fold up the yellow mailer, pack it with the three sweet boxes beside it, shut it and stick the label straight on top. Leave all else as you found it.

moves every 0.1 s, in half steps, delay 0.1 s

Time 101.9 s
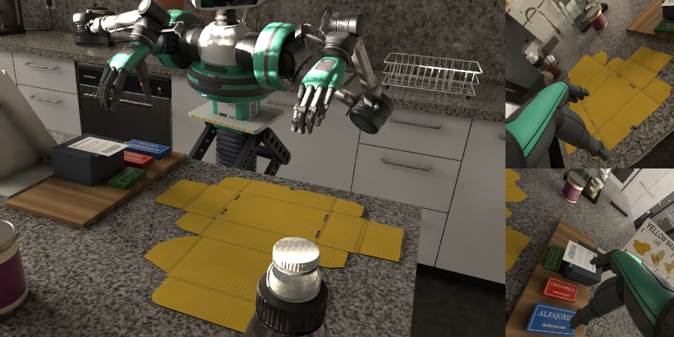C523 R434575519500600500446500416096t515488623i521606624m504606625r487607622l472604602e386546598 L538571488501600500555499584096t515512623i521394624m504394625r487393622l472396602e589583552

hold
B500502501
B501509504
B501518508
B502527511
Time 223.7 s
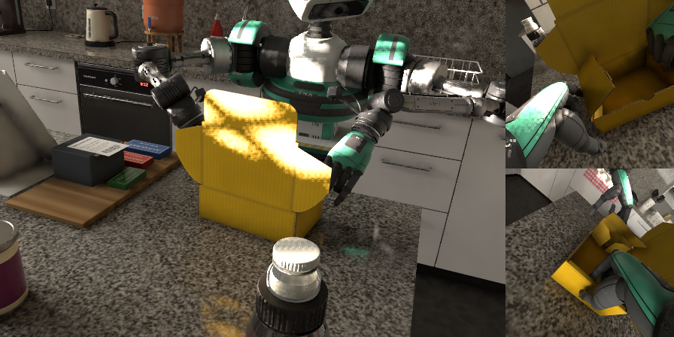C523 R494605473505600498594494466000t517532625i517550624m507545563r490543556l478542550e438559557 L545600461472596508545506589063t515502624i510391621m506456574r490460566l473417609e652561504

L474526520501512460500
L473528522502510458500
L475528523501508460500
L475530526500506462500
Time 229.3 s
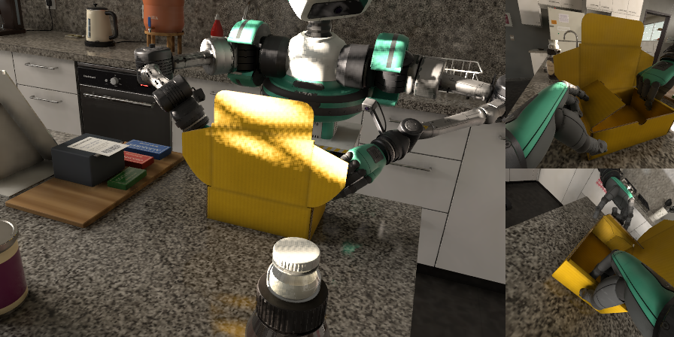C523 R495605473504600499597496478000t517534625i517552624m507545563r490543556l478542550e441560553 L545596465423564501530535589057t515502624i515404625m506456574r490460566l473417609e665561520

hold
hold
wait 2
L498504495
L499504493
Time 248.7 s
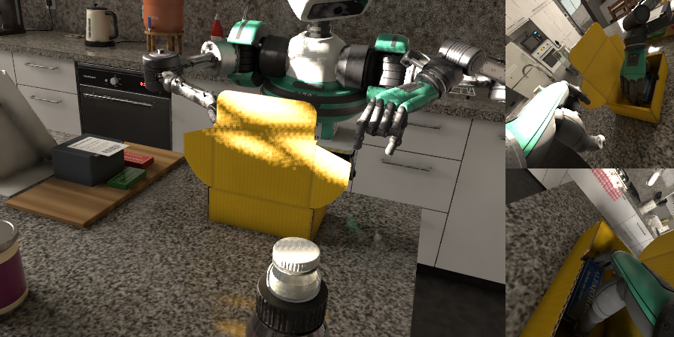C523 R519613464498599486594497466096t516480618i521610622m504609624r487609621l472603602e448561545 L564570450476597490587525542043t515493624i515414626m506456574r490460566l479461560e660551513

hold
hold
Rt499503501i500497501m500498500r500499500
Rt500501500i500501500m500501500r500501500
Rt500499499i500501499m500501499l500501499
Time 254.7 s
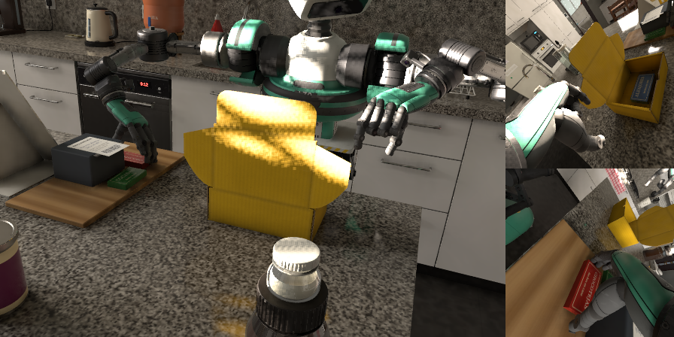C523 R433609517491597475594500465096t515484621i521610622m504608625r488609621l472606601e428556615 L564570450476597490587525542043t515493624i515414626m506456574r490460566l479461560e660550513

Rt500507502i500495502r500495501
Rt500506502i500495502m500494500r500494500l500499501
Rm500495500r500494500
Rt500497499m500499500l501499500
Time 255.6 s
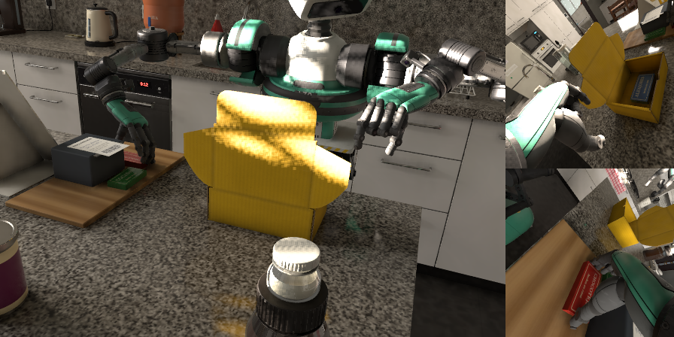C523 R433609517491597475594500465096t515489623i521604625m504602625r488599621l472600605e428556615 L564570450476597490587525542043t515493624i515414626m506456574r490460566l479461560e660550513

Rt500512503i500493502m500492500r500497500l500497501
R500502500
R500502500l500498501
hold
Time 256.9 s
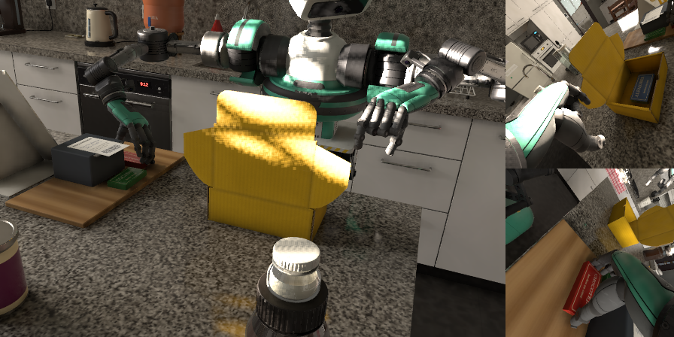C523 R434610516491596475594500465096t515490624i521602625m504600625r488596621l472596606e428556615 L564570450476597490587525542043t515493624i515414626m506456574r490460566l479461560e660550513

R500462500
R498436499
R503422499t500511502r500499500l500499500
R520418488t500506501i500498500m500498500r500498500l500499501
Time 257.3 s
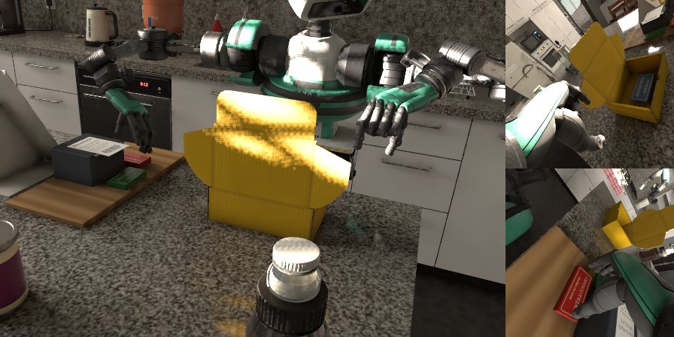C523 R433600516491597475594500465080t515500626i521597627m504594625r488596621l472596606e428555615 L564570449476597491587525542043t515493624i515414626m506456574r490460566l479461560e660550513

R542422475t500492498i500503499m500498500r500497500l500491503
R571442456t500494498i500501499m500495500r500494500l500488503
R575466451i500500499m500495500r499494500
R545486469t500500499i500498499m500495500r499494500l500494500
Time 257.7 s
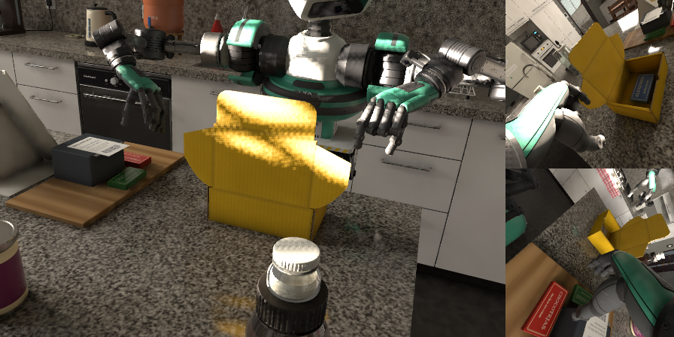C523 R445586510491597476594500465082t515498625i521598626m504591625r488591621l472586609e427555610 L564570450476597490587525542043t515493624i515414626m506456574r490460566l479461560e660550513

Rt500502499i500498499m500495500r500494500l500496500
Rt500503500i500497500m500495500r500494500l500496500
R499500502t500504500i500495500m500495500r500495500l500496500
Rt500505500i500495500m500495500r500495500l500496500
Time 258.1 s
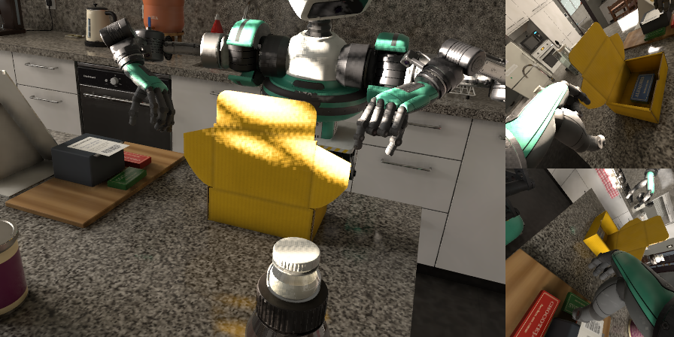C523 R448585507491597476594500465074t515500625i521594625m504585625r487584621l472580609e426556606 L564570450476597490587525542043t515493624i515414626m506456574r490460566l479461560e660550513

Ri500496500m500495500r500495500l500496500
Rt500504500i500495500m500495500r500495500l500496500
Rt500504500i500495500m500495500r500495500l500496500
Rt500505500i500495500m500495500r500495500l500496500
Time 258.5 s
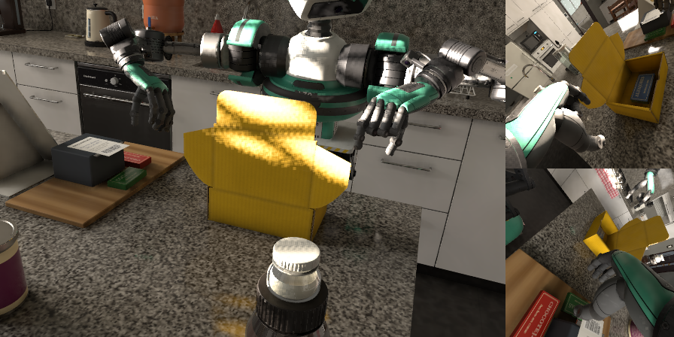C523 R448585507491597476594500465063t515505625i521588625m504579625r487578621l472575609e426556605 L564570449476597491587525542043t515493624i515414626m506456574r490460566l479461560e660550513

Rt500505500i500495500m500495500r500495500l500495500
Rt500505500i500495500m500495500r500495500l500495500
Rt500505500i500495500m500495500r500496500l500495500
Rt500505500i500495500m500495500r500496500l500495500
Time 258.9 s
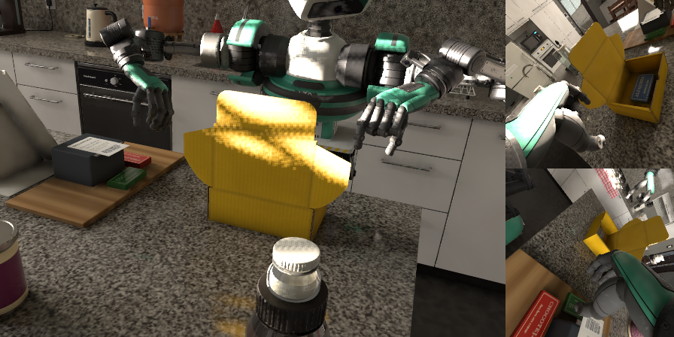C523 R448585507491597476594500465051t515511625i521582625m504572625r487572621l472569609e426556605 L564570450476597491587525542043t515493624i515414626m506456574r490460566l479461560e660550513

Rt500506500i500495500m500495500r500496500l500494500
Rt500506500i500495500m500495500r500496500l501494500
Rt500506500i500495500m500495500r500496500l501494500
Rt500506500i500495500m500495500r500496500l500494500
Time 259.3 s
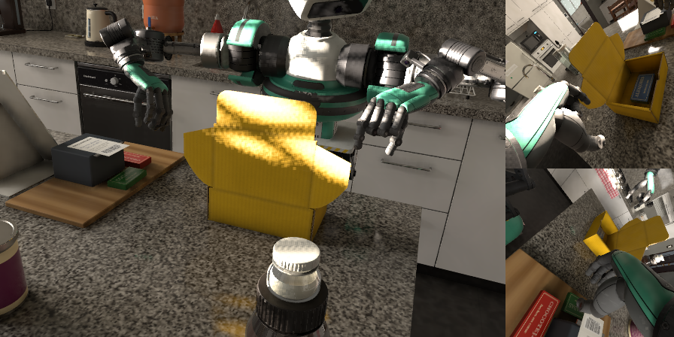C523 R448585507491597475594500465038t515518625i521576625m504566625r487567621l472562609e426556605 L564570450476597490587525542043t515493624i515414626m506456574r490460566l479461560e660550513

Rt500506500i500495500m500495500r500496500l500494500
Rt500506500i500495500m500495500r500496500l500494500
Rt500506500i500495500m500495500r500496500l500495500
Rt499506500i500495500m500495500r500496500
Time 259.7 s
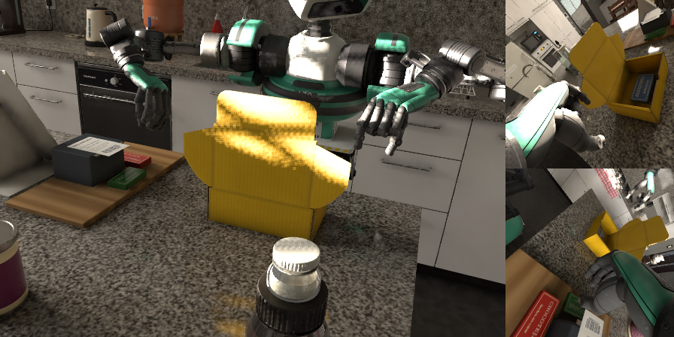C523 R448585507491597475594500465025t516525625i521569625m504560626r487562621l472555610e426556605 L564570450476597490587525542043t515493624i515414626m506456574r490460566l479461560e660550513

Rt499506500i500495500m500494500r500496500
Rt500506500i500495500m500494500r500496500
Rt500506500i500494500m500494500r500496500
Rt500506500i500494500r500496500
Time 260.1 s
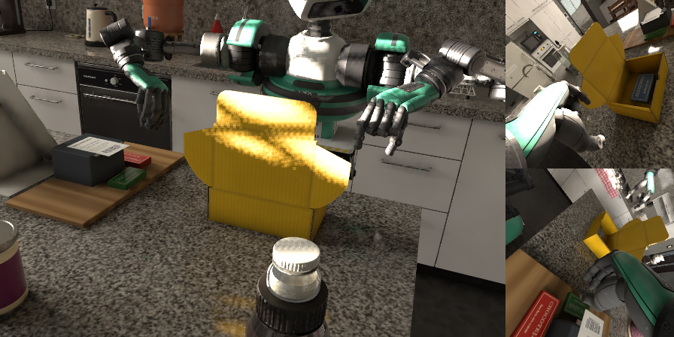C523 R448585507491597475594500465012t515532625i521563626m504553626r487557621l472553610e426556605 L564570450476597490587525542043t515493624i515414626m506456574r490460566l479461560e660550513

Rt500506500i500494500r500495500
Rm500502500r500498500l500502500
R495500506t500495500i500504500m500511500r500508500l500512500
R485500512503500499500t500488500i500511500m500516500r500511500l499516500
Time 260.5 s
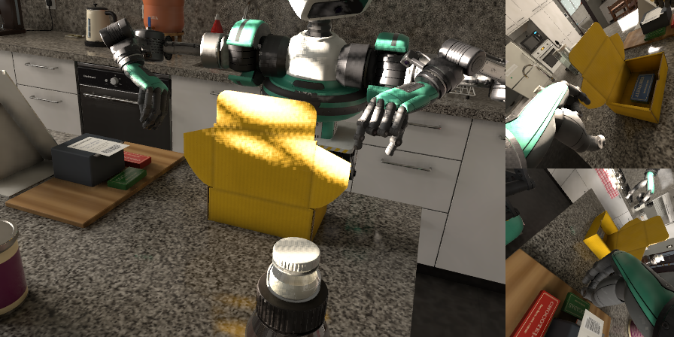C523 R448585507491597475594500465001t515538625i521557626m504551626r487553621l472554610e426556605 L564570450476597491587525542043t515493624i515414626m506456574r490460566l479461560e660550513

R475502518t500483500i500515500m500519501r500515500l500519500
R467502524505500498500t500481500i500518500m500518500r500516500l500515500
R462504525505500498500t500481500i500518500m500518500r500518501l500519500
R461504527505500498500t500481499i500519499m500519499r500521500l500519498
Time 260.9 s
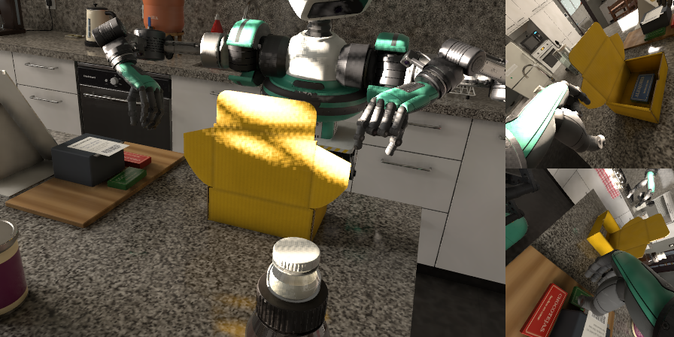C523 R442585512492597478594500465041t515519625i521575626m504574626r487571622l472575610e427555608 L564570450476597490587525542043t515493624i515414626m506456574r490460566l479461560e660550513

R464504526t500482499i500518499m500520499r500517501l501519496
R470502523504502500500t500484500i500518500m500519499r500517499l501515494
R477502518t500483498m500518499r500521499l500514493
R482502513503500499500t500482495i500516495m500518496r500519497l500512493
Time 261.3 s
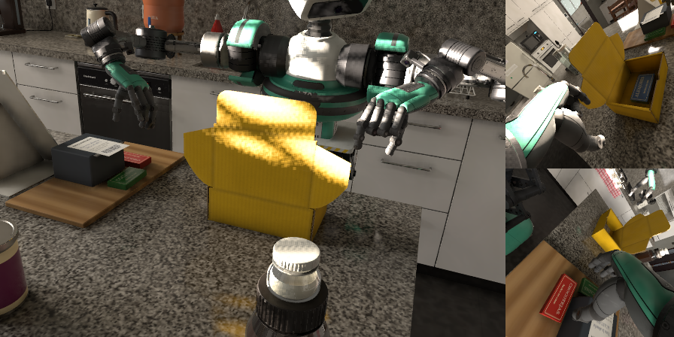C523 R435586517493598481593500464088t515496625i521600626m504598625r487594622l472598606e427555611 L564570450476597490587525542043t515493624i515414626m506456574r490460566l479461560e660550513

R489502508i500511495r500516496l500511493
Rt500492496i500509495
Rr500504498
R500498500i500504497l499504498
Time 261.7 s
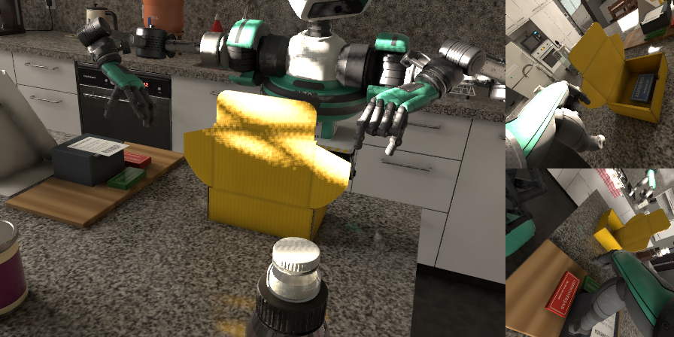C523 R433587518493598482593500464096t515481620i521609623m504613621r487613618l473607600e427555612 L564570450476597491587525542043t515493624i515414626m506456574r490460566l479461560e660550513

Ri500504497
R500510500i500504497
R499528502i500504497
R497544501
